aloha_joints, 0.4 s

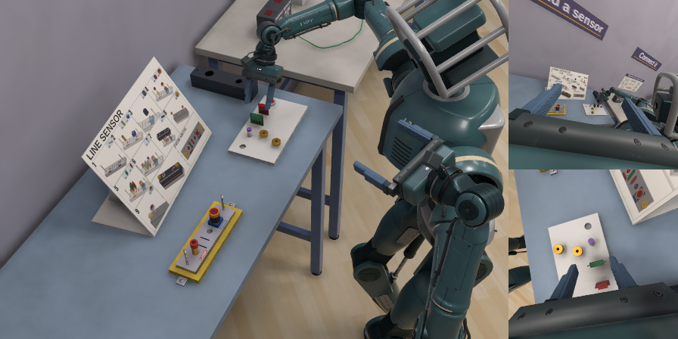R joints 69 85 -77 101 -73 64 -49, 434 -397 99, 23 38 -89, 85 -53 0, 58. L joints 49 62 41 128 -57 86 31, 237 267 531, 59 -80 -7, -78 -59 20, 110. Torso joints 440. Base. Camera 493 1111 1388, -1 -69 -72, -100 8 -6
[0.861, 1.078, 0.712, 2.241, -0.989, 1.495, 0.537, 1.00, 1.212, 1.488, -1.345, 1.757, -1.277, 1.122, -0.847, 0.52, 0.440, 0.000, 0.000, 0.000]

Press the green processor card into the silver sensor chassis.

[0.861, 1.079, 0.713, 2.242, -0.989, 1.495, 0.538, 1.00, 1.180, 1.496, -1.356, 1.703, -1.244, 1.122, -0.966, 0.52, 0.440, 0.000, 0.000, 0.000]
